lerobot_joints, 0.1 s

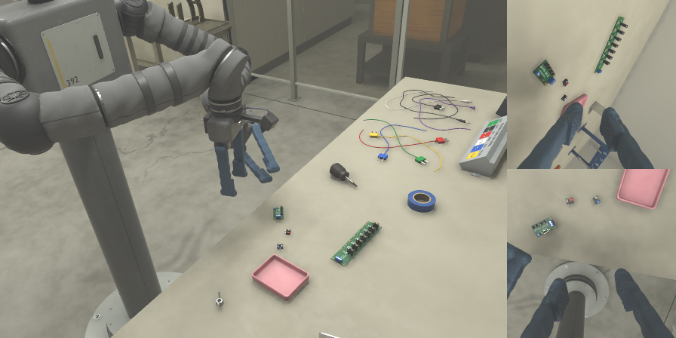R joints 89 22 -87 81 127 -115 85, 582 -83 974, -3 -1 -100, 21 -98 1, 56. L joints 46 38 -68 116 25 -59 -1, 603 27 927, 77 -46 -44, 53 8 85, 22. Camera 1027 -682 1490, -46 70 -55, 86 49 -9
{"right_j1.pos": 88.5, "right_j2.pos": 21.9, "right_j3.pos": -86.6, "right_j4.pos": 81.1, "right_j5.pos": 127.4, "right_j6.pos": -115.3, "right_j7.pos": 85.1, "right_grip.pos": 45, "left_j1.pos": 46.1, "left_j2.pos": 37.8, "left_j3.pos": -68.2, "left_j4.pos": 116.1, "left_j5.pos": 25.2, "left_j6.pos": -58.8, "left_j7.pos": -0.7, "left_grip.pos": 18}

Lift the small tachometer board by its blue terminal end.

{"right_j1.pos": 85.5, "right_j2.pos": 14.4, "right_j3.pos": -85.4, "right_j4.pos": 71.0, "right_j5.pos": 123.3, "right_j6.pos": -114.3, "right_j7.pos": 77.2, "right_grip.pos": 45, "left_j1.pos": 40.8, "left_j2.pos": 38.0, "left_j3.pos": -70.2, "left_j4.pos": 122.1, "left_j5.pos": 1.7, "left_j6.pos": -66.6, "left_j7.pos": -4.0, "left_grip.pos": 18}
